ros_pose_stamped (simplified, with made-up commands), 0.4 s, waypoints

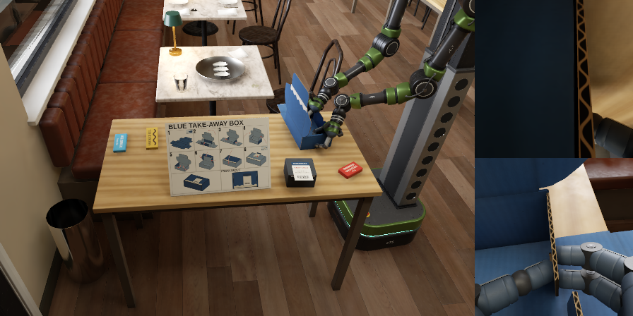R 580 -111 38, 84 -11 -54, -9 -99 5, 0, tips 0 -6 127, 12 8 131, -12 8 130. L 560 121 18, 60 -3 -80, 1 100 -3, 5, tips 0 12 128, 12 -10 129, -12 -10 129. Base. Camera 1265 1472 1173, -18 -74 -65, -98 21 3
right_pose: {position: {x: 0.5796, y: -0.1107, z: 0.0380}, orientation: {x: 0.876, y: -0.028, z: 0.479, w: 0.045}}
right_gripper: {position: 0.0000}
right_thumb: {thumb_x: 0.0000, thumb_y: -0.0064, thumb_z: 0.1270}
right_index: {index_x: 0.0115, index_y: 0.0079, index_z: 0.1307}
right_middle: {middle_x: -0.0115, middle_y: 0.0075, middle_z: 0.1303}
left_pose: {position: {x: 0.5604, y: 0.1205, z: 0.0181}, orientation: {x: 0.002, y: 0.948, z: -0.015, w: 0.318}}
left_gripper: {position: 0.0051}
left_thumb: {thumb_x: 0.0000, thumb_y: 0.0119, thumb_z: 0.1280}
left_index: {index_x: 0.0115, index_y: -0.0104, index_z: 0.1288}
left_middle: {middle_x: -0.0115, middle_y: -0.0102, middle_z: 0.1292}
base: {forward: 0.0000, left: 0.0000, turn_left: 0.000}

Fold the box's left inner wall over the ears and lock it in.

right_pose: {position: {x: 0.5797, y: -0.1105, z: 0.0364}, orientation: {x: 0.871, y: -0.027, z: 0.488, w: 0.048}}
right_gripper: {position: 0.0003}
right_thumb: {thumb_x: 0.0000, thumb_y: 0.0037, thumb_z: 0.1209}
right_index: {index_x: 0.0115, index_y: -0.0017, index_z: 0.1250}
right_middle: {middle_x: -0.0115, middle_y: -0.0024, middle_z: 0.1252}
left_pose: {position: {x: 0.5611, y: 0.1203, z: 0.0144}, orientation: {x: 0.003, y: 0.946, z: -0.016, w: 0.323}}
left_gripper: {position: 0.0179}
left_thumb: {thumb_x: 0.0000, thumb_y: 0.0194, thumb_z: 0.1282}
left_index: {index_x: 0.0115, index_y: -0.0185, index_z: 0.1290}
left_middle: {middle_x: -0.0115, middle_y: -0.0184, middle_z: 0.1294}
base: {forward: -0.0001, left: 0.0000, turn_left: 0.000}
